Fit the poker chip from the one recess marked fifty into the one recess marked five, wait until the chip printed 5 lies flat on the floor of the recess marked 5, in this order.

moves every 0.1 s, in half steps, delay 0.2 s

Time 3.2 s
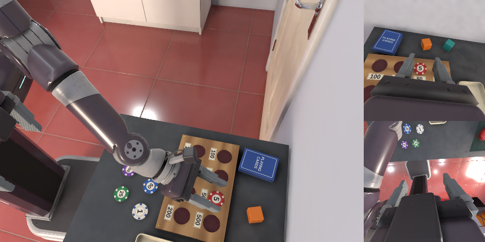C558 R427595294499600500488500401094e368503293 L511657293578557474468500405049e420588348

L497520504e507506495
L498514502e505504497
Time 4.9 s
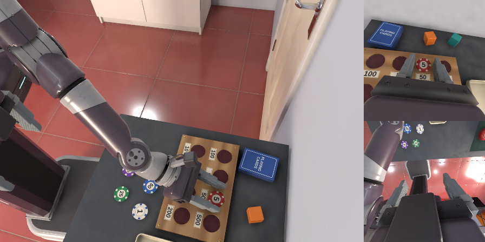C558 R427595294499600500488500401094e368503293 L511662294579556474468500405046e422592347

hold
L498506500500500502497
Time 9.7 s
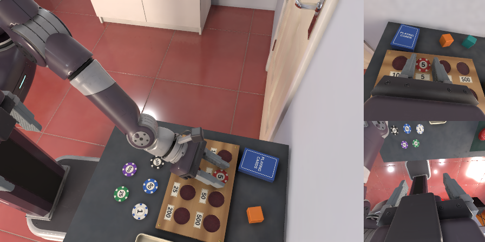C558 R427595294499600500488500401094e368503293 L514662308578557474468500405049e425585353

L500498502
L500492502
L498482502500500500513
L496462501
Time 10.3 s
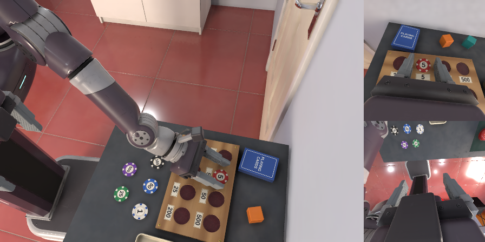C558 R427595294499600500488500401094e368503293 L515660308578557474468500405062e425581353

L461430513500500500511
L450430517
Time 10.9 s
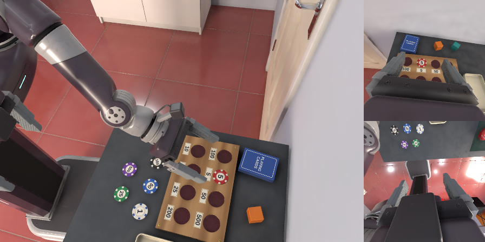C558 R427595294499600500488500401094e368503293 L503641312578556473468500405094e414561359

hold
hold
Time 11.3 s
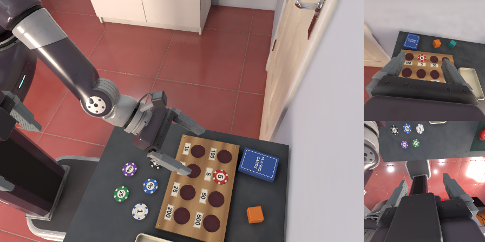C558 R427595294499600500488500401094e368503293 L498638314578557474468500405094e412558360

L498496502
hold
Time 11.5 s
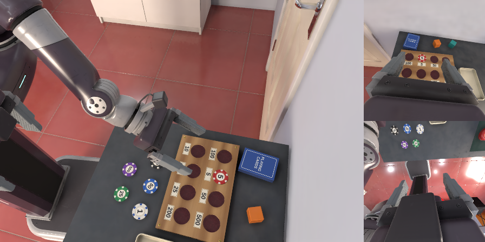C558 R427595294499600500488500401094e368503293 L498638314578557474468500405094e412558359

hold
hold
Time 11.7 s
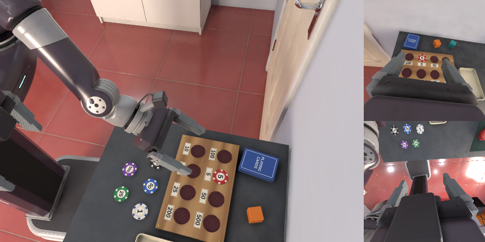C558 R427595294499600500488500401094e368503293 L498638314578557474468500405094e412557359

hold
hold
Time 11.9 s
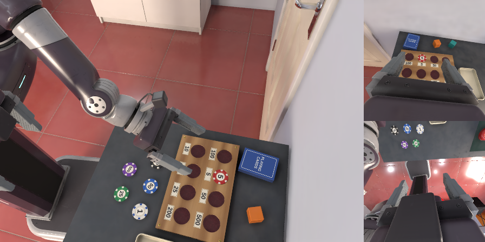C558 R427595294499600500488500401094e368503293 L498638314578557474468500405094e412557359

hold
hold
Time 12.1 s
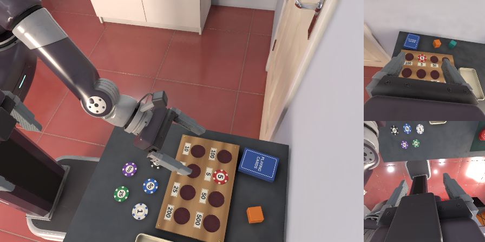C558 R427595294499600500488500401094e368503293 L498638314578557474468500405094e412557359

hold
hold
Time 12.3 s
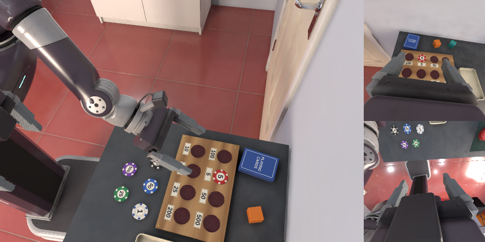C558 R427595294499600500488500401094e368503293 L498638314578557474468500405094e412557359

hold
hold
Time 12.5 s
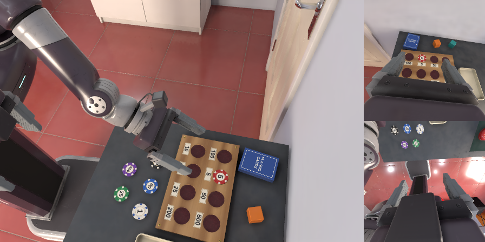C558 R427595294499600500488500401094e368503293 L498638314578557474468500405094e412557359

hold
hold
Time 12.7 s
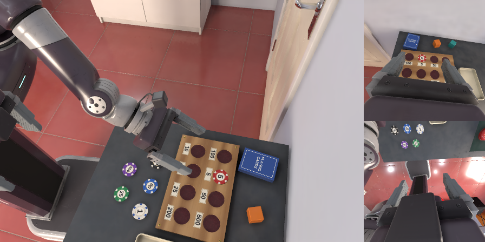C558 R427595294499600500488500401094e368503293 L498638314578557474468500405094e412557359

hold
hold
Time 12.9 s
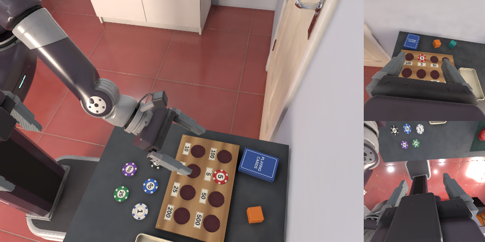C558 R427595294499600500488500401094e368503293 L498638314578557474468500405094e412557359

hold
hold
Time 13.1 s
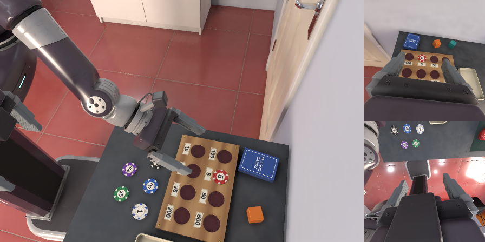C558 R427595294499600500488500401094e368503293 L498638314578557474468500405094e412557359

hold
hold
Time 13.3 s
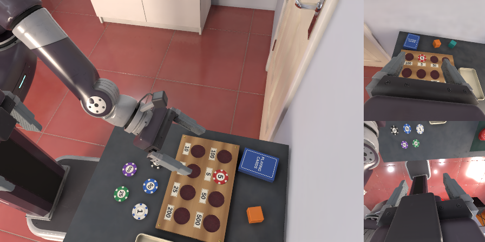C558 R427595294499600500488500401094e368503293 L498638314578557474468500405094e412557359

hold
hold
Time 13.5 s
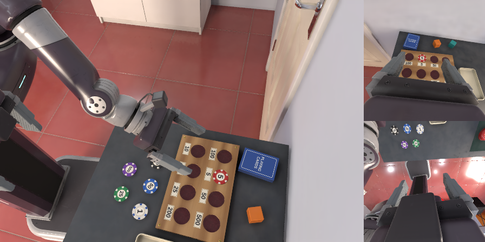C558 R427595294499600500488500401094e368503293 L498638314578557474468500405094e412557359

hold
hold
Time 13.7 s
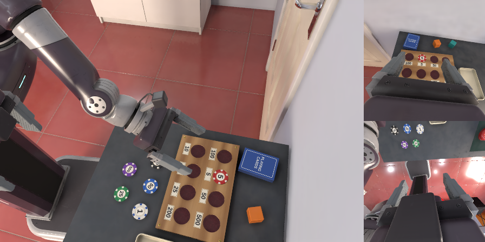C558 R427595294499600500488500401094e368503293 L498638314578557474468500405094e412557359

done
